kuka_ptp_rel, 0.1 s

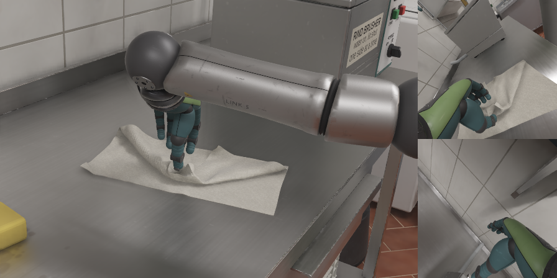R joints 98 16 -68 73 -120 93 -130, 662 -40 1239, 0 0 -100, 100 2 0, 96, tips 15 -12 123, 21 106 124, 4 106 125, -13 107 122, -28 104 102. L joints 39 52 -31 72 100 -88 -82, 531 369 910, 1 -9 -100, -7 99 -9, 34, tips 15 -22 124, 21 -71 125, 4 -71 126, -13 -72 122, -28 -74 109. Camera 288 1147 1313, 23 -88 -42, -96 -28 7

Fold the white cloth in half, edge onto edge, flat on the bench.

R: PTP_REL {A1 0.00, A2 0.02, A3 0.01, A4 0.05, A5 0.00, A6 0.02, A7 0.02}
L: PTP_REL {A1 -1.04, A2 0.97, A3 0.43, A4 3.27, A5 -0.95, A6 2.55, A7 4.75}
L: GRIP(35.0)
